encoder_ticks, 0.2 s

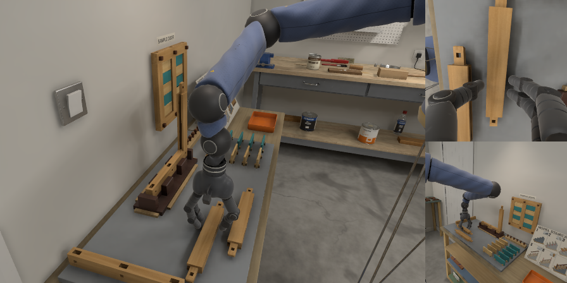R joints 76 16 -105 98 -73 -17 172, 649 53 56, 2 0 -100, 100 0 2, 48, tips 0 -36 177, 15 34 178, -15 34 178. Torso joints 881. Base. Camera 492 643 637, 23 -85 -46, -96 -28 4
2913,2225,851,3159,1219,1853,3999,48,0,-36,177,15,34,178,-15,34,178,881,0,0,2048

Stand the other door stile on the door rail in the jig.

2903,2225,848,3151,1227,1844,3990,38,0,-32,177,15,29,178,-15,29,178,881,0,0,2048
